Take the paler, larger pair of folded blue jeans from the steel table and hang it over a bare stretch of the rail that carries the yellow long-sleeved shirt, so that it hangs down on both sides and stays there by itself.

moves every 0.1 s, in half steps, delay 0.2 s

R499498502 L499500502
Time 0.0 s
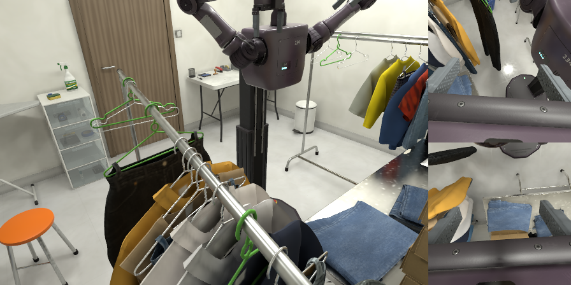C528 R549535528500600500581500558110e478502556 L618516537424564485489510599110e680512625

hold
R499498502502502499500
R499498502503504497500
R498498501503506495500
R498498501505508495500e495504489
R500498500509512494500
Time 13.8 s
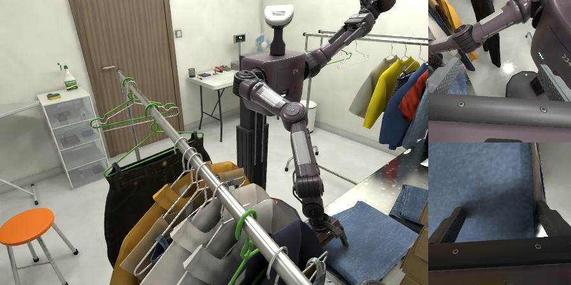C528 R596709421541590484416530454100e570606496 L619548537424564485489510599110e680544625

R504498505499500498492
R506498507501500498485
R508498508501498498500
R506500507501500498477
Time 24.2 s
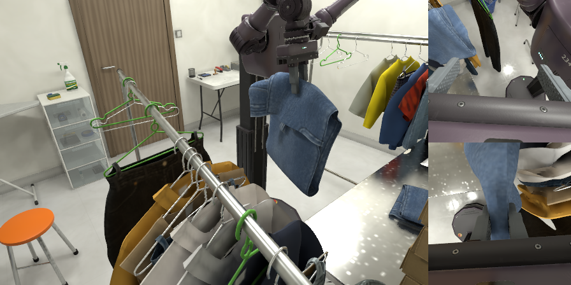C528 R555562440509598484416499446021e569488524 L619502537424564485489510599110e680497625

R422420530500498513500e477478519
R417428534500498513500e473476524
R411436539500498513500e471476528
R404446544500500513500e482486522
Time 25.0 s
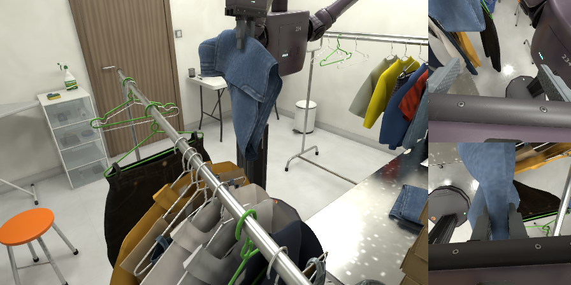C528 R517534454492598482418484445021e558476536 L618502537424564485489510599110e680497625

R405470557502504512500e503504497
R407474563502506512500
R409482569500508510500
R413486573500508510500
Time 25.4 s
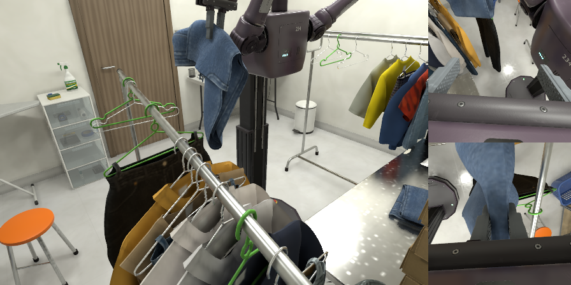C528 R496528465484597482419477447021e557476536 L618502537424564485489510599110e680497625

R415490577500508510500
R415492577502508509500
R415494577502508509500
R417496578500508510500
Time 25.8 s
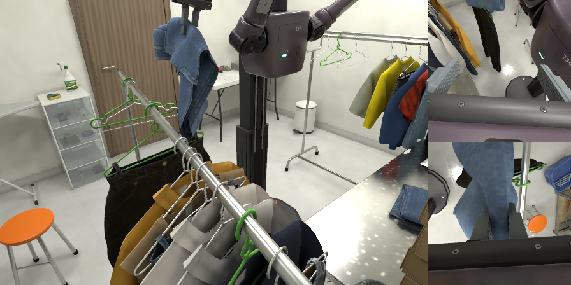C528 R476527480478596483417472452021e557476534 L618502537424564485489510599110e680497625

R418500577499508508500e485504479
R422502576499508508500e476500480
R426504573e471498480
R436504564499506506500e471498483
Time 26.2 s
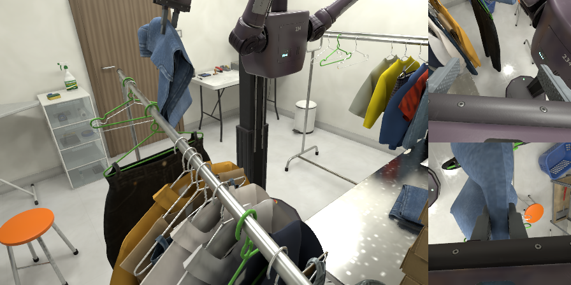C528 R458528496473595484416468456021e552476529 L618502537424564485489510599110e680497625

R449502554499506506500e476500489
R465498539e484502493
R479496528501502504500e491500495
R490496516500502503500
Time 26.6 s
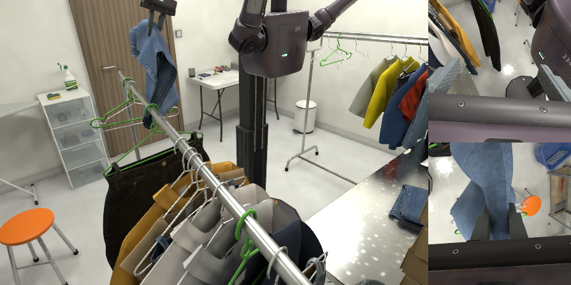C528 R444530509470594485415466459021e544475526 L618502537424564485489510599110e680497625

hold
R501494504500502503500
hold
R502494506500500503500
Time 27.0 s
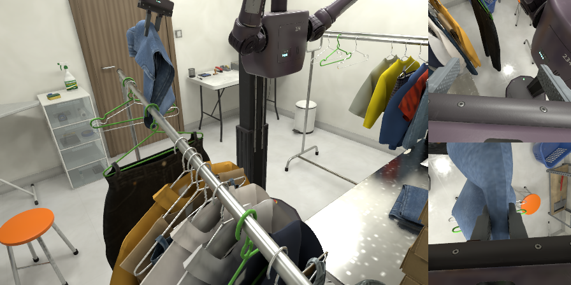C528 R442530511469594485415465460021e541475526 L618502537424564485489510599110e680497625

hold
hold
hold
hold
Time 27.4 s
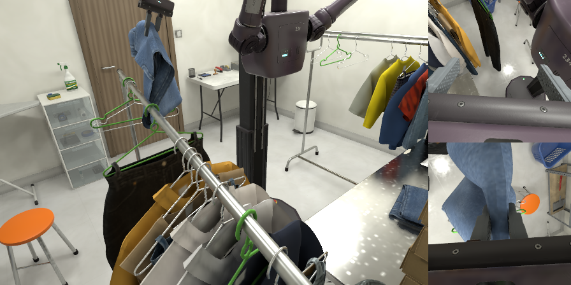C528 R442530511468594484416465460021e542475526 L618502537424564485489510599110e680497625

hold
hold
hold
hold
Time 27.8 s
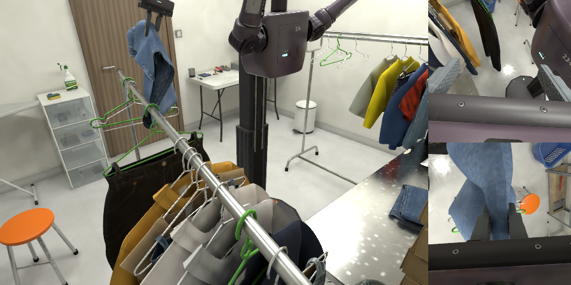C528 R442530511468594484416465460021e542475526 L618502537424564485489510599110e680497625

R501492504500502503500
hold
hold
hold
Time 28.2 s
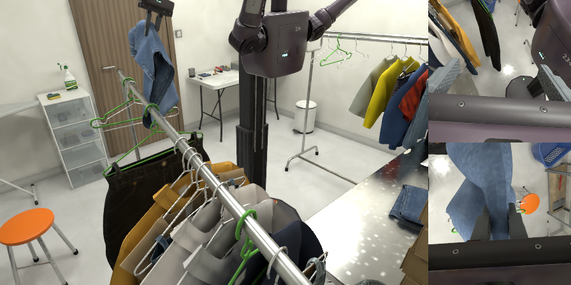C528 R442530511468593484415464460021e542475526 L618502537424564485489510599110e680497625

hold
hold
hold
hold
